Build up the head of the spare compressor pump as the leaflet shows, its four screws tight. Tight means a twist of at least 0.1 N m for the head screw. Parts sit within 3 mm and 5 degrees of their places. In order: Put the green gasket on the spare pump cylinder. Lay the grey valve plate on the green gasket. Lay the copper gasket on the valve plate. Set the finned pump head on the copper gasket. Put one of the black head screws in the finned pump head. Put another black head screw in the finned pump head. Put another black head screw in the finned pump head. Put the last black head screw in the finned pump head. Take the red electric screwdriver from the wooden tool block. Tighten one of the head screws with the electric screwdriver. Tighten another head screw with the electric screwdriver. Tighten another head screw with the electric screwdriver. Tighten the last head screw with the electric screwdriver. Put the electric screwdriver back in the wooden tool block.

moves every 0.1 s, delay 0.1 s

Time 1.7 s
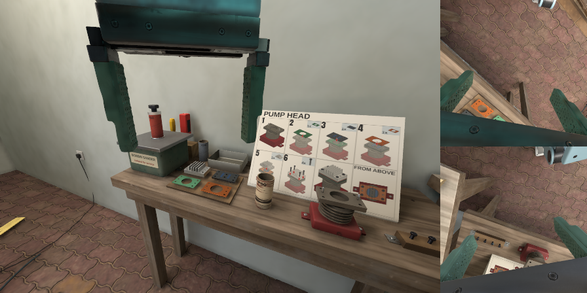C521 R600522273500600501402500479110e633498209 L496515291500600500402500480110e437496260 E488520

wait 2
R500501500 L500501500
Re502497500 Le498497501
Re503494499 Le497495501
Re504492499 Le496494500
Re504493500 L500501501e496494501
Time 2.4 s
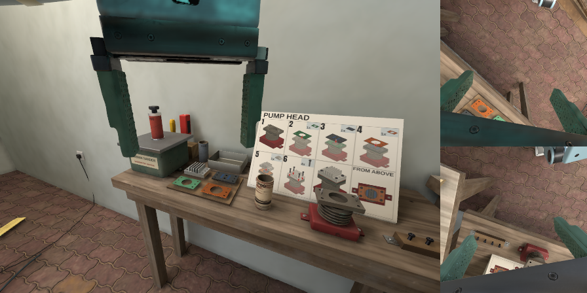C521 R600525274500600501402500479110e634499210 L496518292500600500402500480110e436498261 E488520

Re505491499 Le495492500
Re506490499 Le495491500
Re506489499 Le494491501
Re506488499 Le494490501
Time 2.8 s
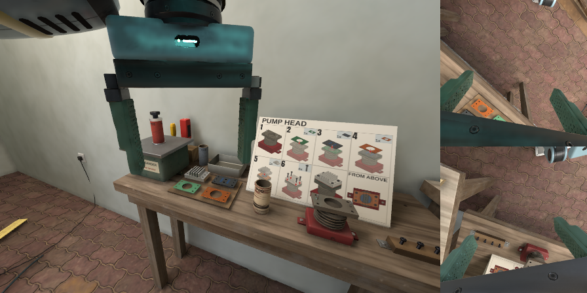C521 R600531276500600501402500479110e636501211 L496524294500600500402500480110e434500263 E488520

R500501501e506487500 Le494489500
Re507487500 Le494489500
Re507487500 Le494488501
R500500500e507486500 Le495488500
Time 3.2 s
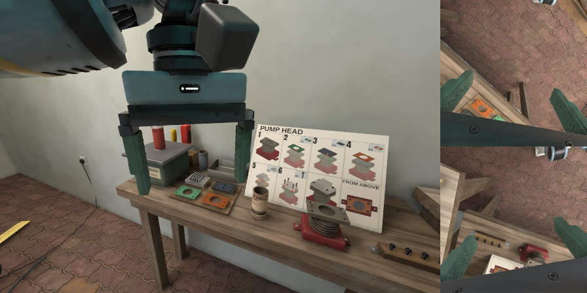C521 R599540278500600501402500479110e638504214 L495533297500600500402500480110e431504266 E488520

Re506486500 Le495488500
Re506487501 Le495488501
Re506487501 Le495488501
Re505486501 Le496488501
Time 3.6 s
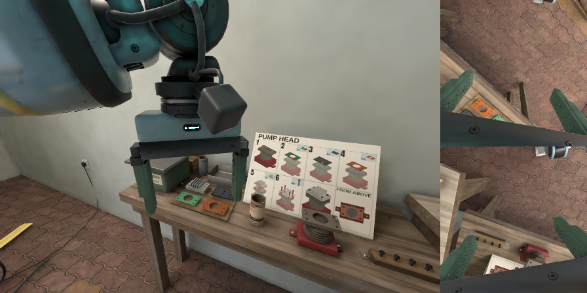C521 R598551281500600501402500479110e640509217 L495544300500600500402500480110e428509269 E488520

Re505486501 Le496488501
Re505486502 Le496488500
Re505486502 Le497487500
Re505486502 L499500501e497487500
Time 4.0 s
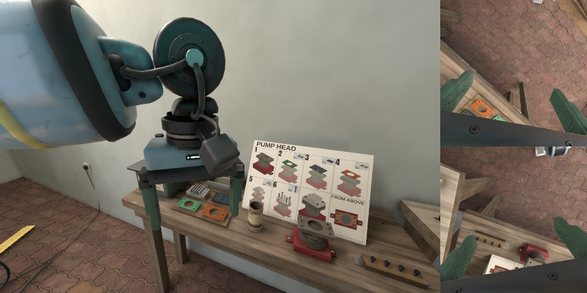C521 R598561284500600501402500479110e642513220 L494554302500600499402500480110e426513272 E488520

R500499500e504487502 Le497488500
Re503488502 L500500500e498490500
Re503489502 Le499491500
Re503490502 Le499491500
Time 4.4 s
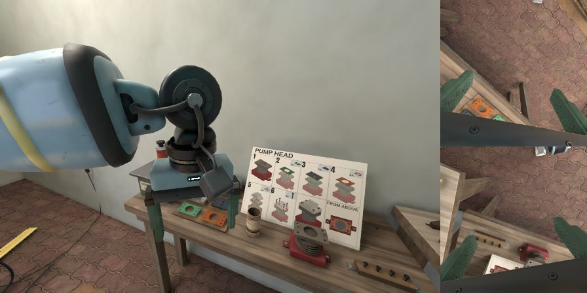C521 R598568286500600501402500479110e643515222 L494561304500600499402500480110e425516274 E488520

Re503492502 L500499500e499493500
Re502493501 Le499494500
R500499500 L500499500
Re501496500 Le500496499
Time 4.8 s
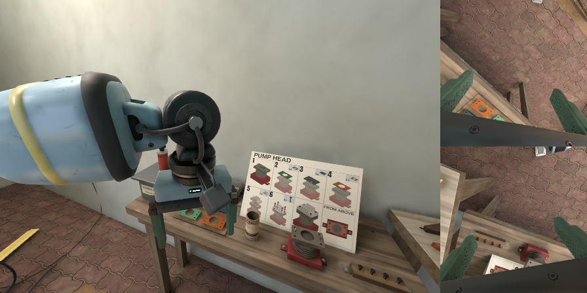C521 R597573287500600501402500479110e644517225 L493566306500600499402500480110e424519275 E488520

hold
hold
L500500500
hold
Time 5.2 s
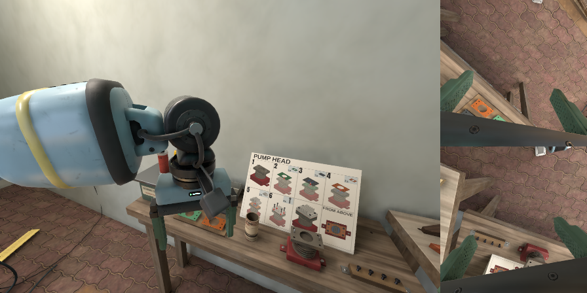C521 R597574288500600501402500479110e644517225 L493567306500600499402500480110e424519276 E488520

hold
hold
L492500496500499500500
L481501491500497500500
L468501485501496500500
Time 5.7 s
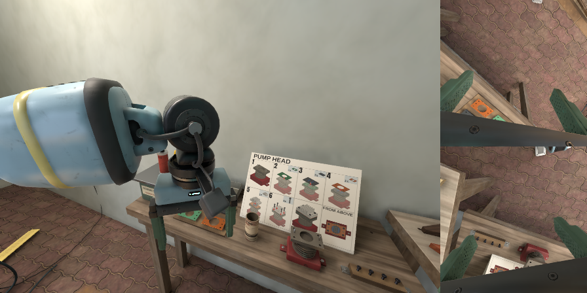C521 R597574288500600501402500479110e643517225 L489567304500600499402500478110e420519274 E488520

L458502480500494500500
L452502477500493500500e453501476
L449502476500493500500e452502471
L450502475500493500500e454503467
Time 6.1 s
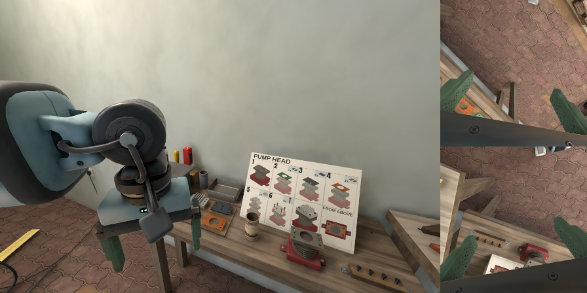C521 R597574288500600501402500479110e644518225 L473568296500600500404500470110e400520265 E488520

L450504475499493500500
L449503475499493500500
L448503476500493501500
L449503476500493501500e464513456
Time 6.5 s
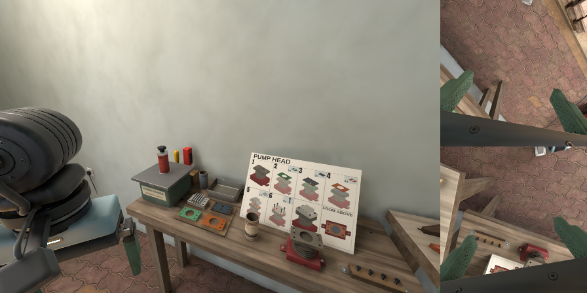C521 R597574288500600501402500479110e644518225 L451570286501600500408501460110e381525248 E488520

L450502475499493500500e467515453
L449502475499493500500e470517450
L449503476500493501500e474518448
L449503476500494501500
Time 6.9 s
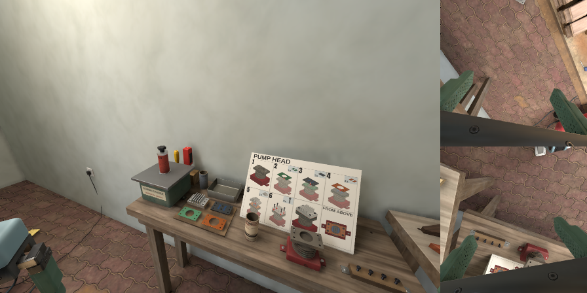C521 R597574288500600501402500479110e644518225 L429571275501600500413501451110e368533227 E488520

L450503476500494501500
L452502476500493500500
L456502478500494500500
L466502484500495501500
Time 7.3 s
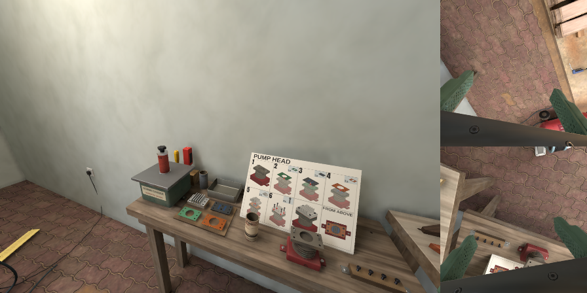C521 R597574288500600501402500479110e644518225 L409572265501600501418501443110e363543206 E488520

L478501490500497501500
L490500496
L497500499
hold
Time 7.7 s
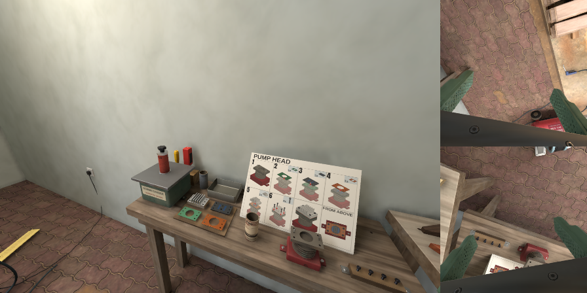C521 R597574288500600501402500479110e644518225 L400573261500600501420501440110e362546200 E488520

hold
hold
R500500502501499500500
R500500506503498501500
R500500510505497501500
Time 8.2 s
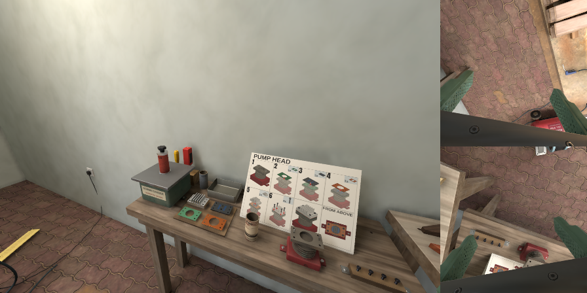C521 R597574289499600504403500478110e644518225 L400573261500600501420500440110e362546200 E488520

R501500514508496501500
R501499519510494501500e501502497
R501498523512492501500
R502496526514491501500
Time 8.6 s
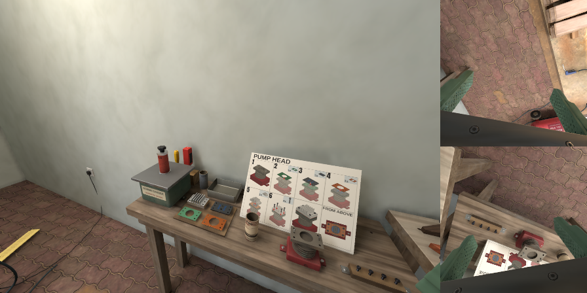C521 R598574298497598519405503468110e645520225 L400573261500600501420500440110e362546201 E488520

R502494530517489500500
R502492533519488499500e503508497
R502489536521486498500e503507497
R502485537522485497500
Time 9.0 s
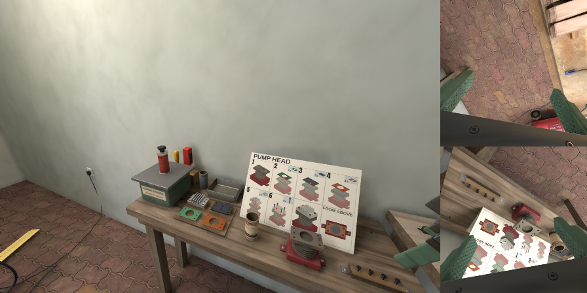C521 R599570310493591542412514455110e646524224 L400573261500600501420500440110e362546201 E488520

R502481538524484495500
R501477539527483493500
R500472539529481491500
R498468536530481488500e505515498
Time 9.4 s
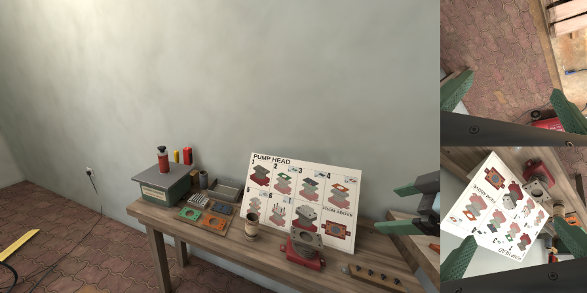C521 R599561327487570570428542445110e648529224 L400573261500600501420500440110e362546201 E488520

R497463533532480485500e504516501
R494460529533480483500e504516501
R492458524534481481500e504515502
R488458518534481479500e504516504
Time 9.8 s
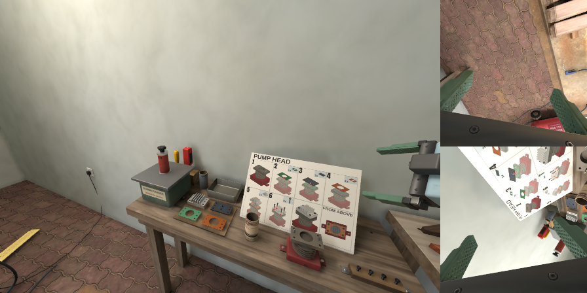C521 R597544339476535590459581458110e650536224 L400573261500600501420500440110e362546201 E488520

R485457512536481477500e503515505
R481460505537482476500e503515505
R478462498537483474500e503514505
R474467491538483473500e502514508
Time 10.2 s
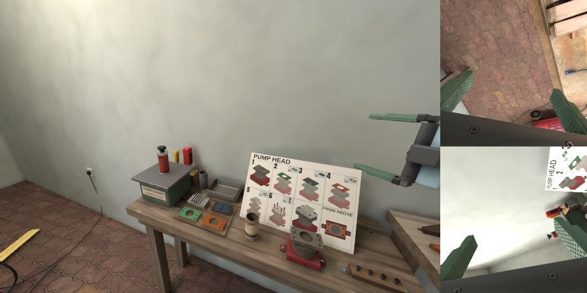C521 R589527342457498590500600502110e651542227 L400573261500600501420500440110e362546201 E488520

R470472485539483472500
R468479479540483471500
R465487474541483470500
R464496469541483471500
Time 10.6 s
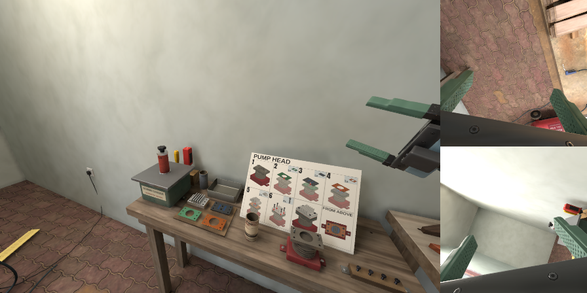C521 R573518332426475563534566567110e652548231 L400573261500600501420500440110e362546201 E488520

R464504465542483470500
R465513464542483470500
R468522464542482470500e499507518
R472530465541481471500e498507519
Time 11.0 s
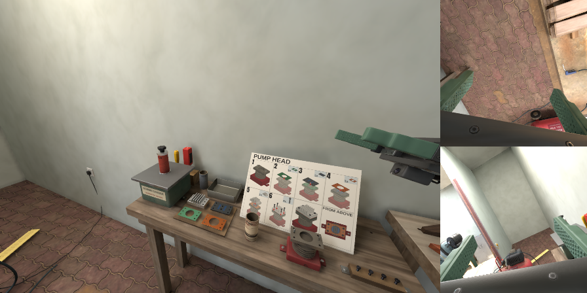C521 R560523318407482531530507595110e652551238 L400573261500600501420500440110e362546201 E488520

R478536469539480471500e498504520
R485541473537480472500e498502520
R491543478535480473500e497501519
R497545483534479473500e497499519
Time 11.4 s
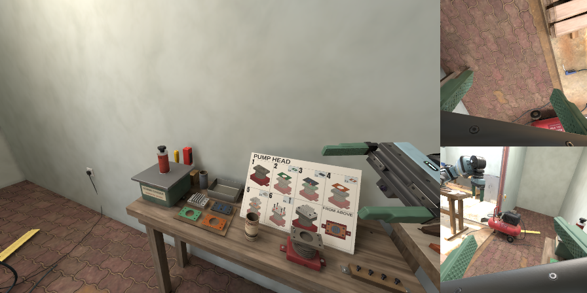C521 R553542306402520498486444582110e650553245 L400573261500600501420500440110e362546201 E488520

R504545488532479473500e495498518
R510544493528480473500
R515541498525481474500
R520536503523481474500
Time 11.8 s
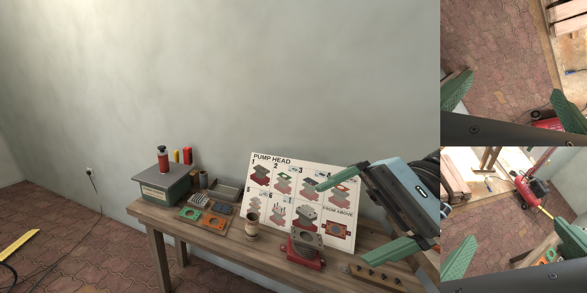C521 R558561303421559487442432544110e649552253 L400573261500600501420500440110e362546201 E488520

R524532506521482475500e495494515
R527527508518483476500
R529522510516484476500
R529517511514486477500
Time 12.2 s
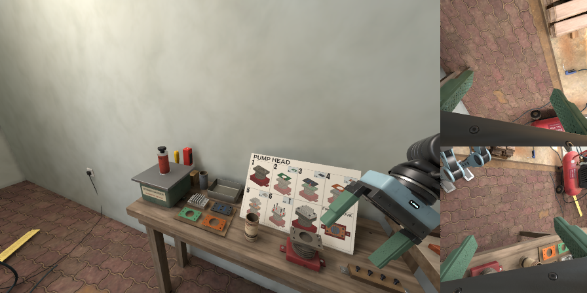C521 R568572307446584488416448513110e647551259 L400574261500600501420500440110e362546201 E488520

R528511512512487479500
R528508511509489480500
R526505511508490482500
R524502510506492484500
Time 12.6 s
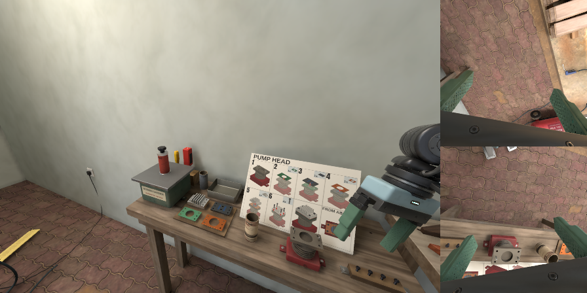C521 R582575312477597496403477489110e645550263 L400574261500600501420500440110e362546201 E488520

R521499508505493485500
R518498507504495487500
R515498506503496490500
R512498504502497492500
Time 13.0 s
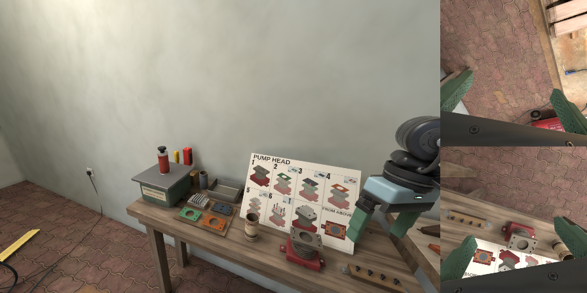C521 R589575315494600499402493482110e644549266 L400574261500600501420500440110e362546201 E488520

R509498503502498494500
R506499502501498496500
hold
R500500500
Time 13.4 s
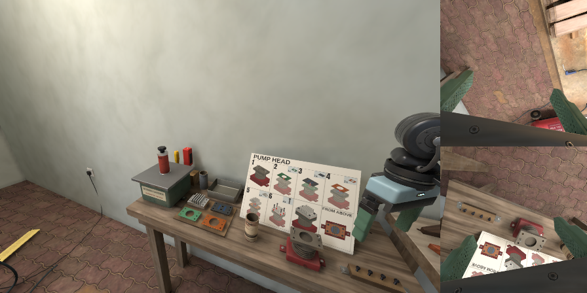C521 R591574316500600500402500479110e643549266 L400574261500600501420500440110e362546201 E488520

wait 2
B500500499
B503502494
B506506485
B511510475
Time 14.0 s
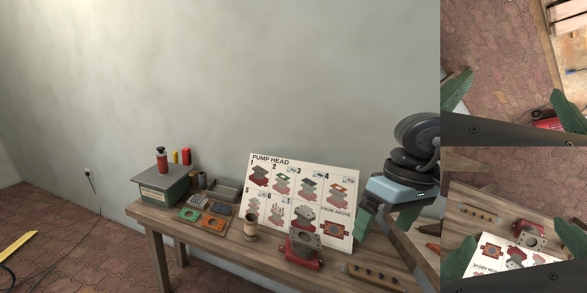C521 R591574316500600500402500479110e643549267 L400574261500600501420500440110e362546201 E488520

B515514466
B519517457
B522520448
B525523441
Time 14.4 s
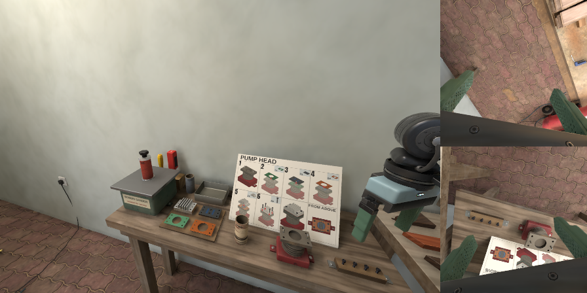C521 R591574315500600500402500479110e643549268 L400574261500600501420500440110e364546197 E488520

B528525435
B531527429
B533529425
B534529422
